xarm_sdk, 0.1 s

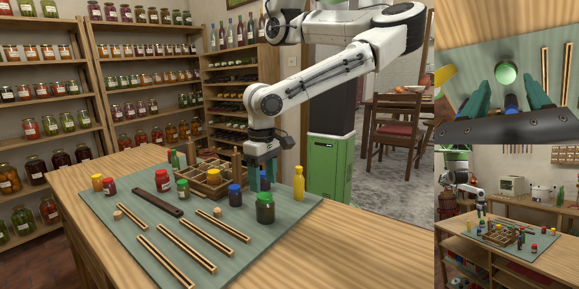R 659 134 129, 0 0 -100, 100 -1 0, 59. Base. Camera 1138 504 430, -63 -72 -29, -73 68 -9
arm.set_servo_cartesian([659.5, 134.4, 129.0, -179.9, 0.2, 89.5])
arm.set_gripper_position(537)
base.move(0.0, 0.0, 0.0)

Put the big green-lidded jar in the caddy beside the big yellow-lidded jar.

arm.set_servo_cartesian([658.8, 136.5, 122.8, -179.9, 0.0, 89.4])
base.move(0.1, 0.1, 0.0)
